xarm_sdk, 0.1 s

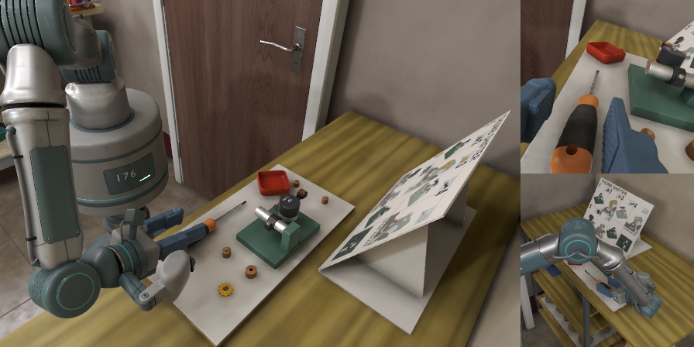R 561 -34 60, -11 95 -28, 99 11 0, 47. Base. Camera 978 -271 585, -56 54 -62, 66 75 5
arm.set_servo_cartesian([561.4, -33.8, 59.7, 179.9, -73.8, 96.5])
arm.set_gripper_position(448)
base.move(0.0, 0.0, 0.0)

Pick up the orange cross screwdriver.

arm.set_servo_cartesian([562.2, -33.8, 54.5, 179.9, -73.8, 96.5])
